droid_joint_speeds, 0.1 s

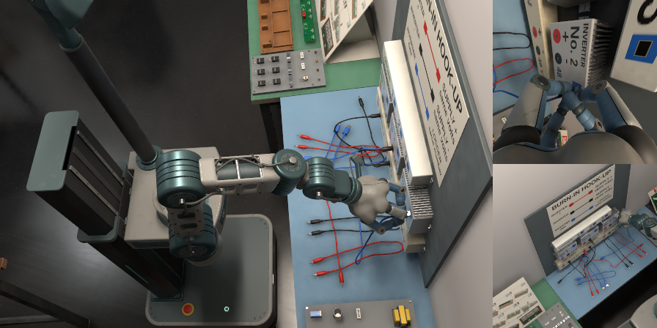R joints 61 -70 2 113 10 19 44, 648 -114 253, 73 -4 -69, 50 -65 57, 0, tips 0 -20 154, 1 0 147, 0 -15 133, -18 0 155. Torso joints 528. Base. Camera 470 -579 1377, -15 48 -87, 99 3 -16

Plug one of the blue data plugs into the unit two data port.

[-0.02, 0.01, 0.01, 0.00, 0.01, 0.00, 0.00, 1.00, 0.000, 0.000, 0.000, 0.000, 0.000, 0.000, 0.000, 0.000, 0.000, 0.000, 0.000, 0.000, 0.000, 0.000, 0.000, 0.00]
